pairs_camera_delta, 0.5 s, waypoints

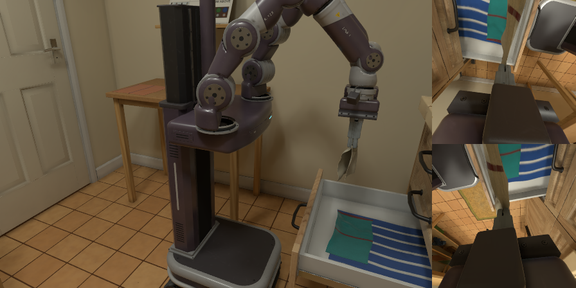R 385 -4 835, -4 96 27, 90 15 -40, 2. L 464 -69 985, 2 92 38, -90 -15 41, 2. Base. Camera 1167, -2 -92 -38

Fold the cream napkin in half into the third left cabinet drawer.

R: position x=-2 y=+53 z=+21 rotation rx=-0.1 ry=+0.1 rz=-0.1 grip=-1 | L: position x=-2 y=+53 z=+21 rotation rx=+0.0 ry=+0.1 rz=-0.1 grip=-1
